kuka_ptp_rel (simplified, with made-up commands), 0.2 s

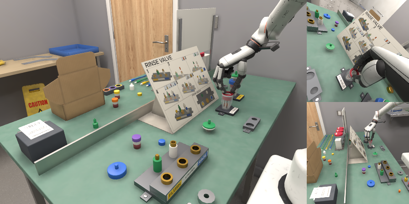R joints 61 28 93 19 80 -136, 440 -410 108, 1 1 -100, 84 54 2, 19, tips 21 45 177, 33 85 177, 9 86 177, -14 57 94, -30 56 84. Torso joints 516. Base. Camera 129 447 452, 60 -68 -42, -76 -65 -3

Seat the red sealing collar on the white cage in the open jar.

GRIP(25.0)
SET_thumb({thumb_x -0.2, thumb_y -1.0, thumb_z -0.3})
SET_index({index_x 0.1, index_y 1.6, index_z -0.1})
SET_middle({middle_x 0.5, middle_y 1.2, middle_z 0.8})
